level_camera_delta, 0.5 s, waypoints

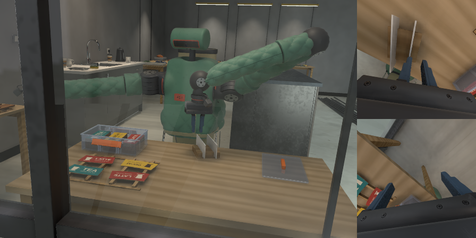R -538 339 1183, 0 100 0, -70 0 71, 110. L 94 359 1241, -1 100 0, -99 -1 -15, 22. Base. Camera 1271, 1 25 97, 100 -4 0

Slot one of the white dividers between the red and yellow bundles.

R499501500500500499500 L518506498500500499500 B500500500
